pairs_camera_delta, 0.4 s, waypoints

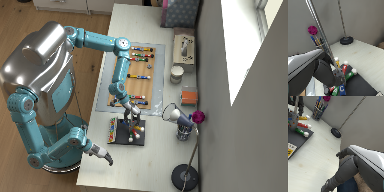R -223 321 1608, -3 57 82, 94 30 -17, 96, tips 15 -12 123, 21 106 124, 4 106 125. L -68 153 1742, -11 86 50, -98 -18 8, 22, tips 15 -21 124, 15 -73 126, 7 -43 71. Base. Camera 1630, 3 -57 -82

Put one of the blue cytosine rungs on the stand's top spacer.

R: position x=+1 y=+0 z=+0 rotation rx=+0.0 ry=-0.1 rz=+0.2 | L: position x=+7 y=-42 z=-8 grip=+1 thumb thumb_x=+0 thumb_y=+1 thumb_z=+0 index index_x=+0 index_y=+0 index_z=+0 middle middle_x=-1 middle_y=-1 middle_z=+3 | base forward=+0 left=+1 turn_left=+0.0
